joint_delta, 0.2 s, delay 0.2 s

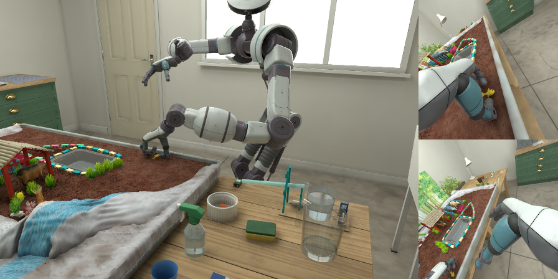R joints 105 55 -85 140 -146 79 -31, 627 -64 1108, 40 66 -64, 77 -62 -16, 119, tips 21 -14 152, 30 130 154, 6 130 155. L joints 44 42 -21 101 54 -66 -13, 717 286 809, 2 -1 -100, -82 57 -2, 25, tips 24 -27 133, 25 -89 135, 8 -55 93. Torso joints 476. Camera 936 1583 1381, -33 -88 -35, -94 35 0

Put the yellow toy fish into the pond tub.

Rt500500500 L499499500498500502499493t500496500i500505500m501500500
